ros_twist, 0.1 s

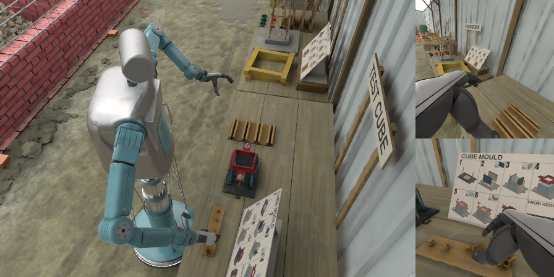R 323 -353 75, 21 57 -80, 94 -35 0, 23, tips 15 21 124, 16 73 126, 6 44 74. L 418 435 275, 63 -44 -64, -58 -82 0, 96, tips 15 26 115, 21 -119 116, 4 -120 117. Base. Camera 329 -1013 1421, -1 68 -73, 100 -1 -2

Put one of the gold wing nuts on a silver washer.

right_twist: {linear: {x: -0.005, y: -0.027, z: -0.054}, angular: {x: 0.05, y: -0.06, z: -0.02}}
right_gripper: {position: 0.023}
right_thumb: {thumb_x: 0.000, thumb_y: 0.000, thumb_z: 0.000}
right_index: {index_x: 0.000, index_y: 0.000, index_z: 0.000}
right_middle: {middle_x: 0.000, middle_y: 0.000, middle_z: 0.000}
left_twist: {linear: {x: 0.000, y: 0.000, z: 0.000}, angular: {x: 0.00, y: 0.00, z: 0.00}}
left_gripper: {position: 0.096}
left_thumb: {thumb_x: 0.000, thumb_y: 0.000, thumb_z: 0.000}
left_index: {index_x: 0.000, index_y: 0.000, index_z: 0.000}
left_middle: {middle_x: 0.000, middle_y: 0.000, middle_z: 0.000}
cmd_vel: {linear: {x: 0.000, y: 0.000}, angular: {z: 0.00}}
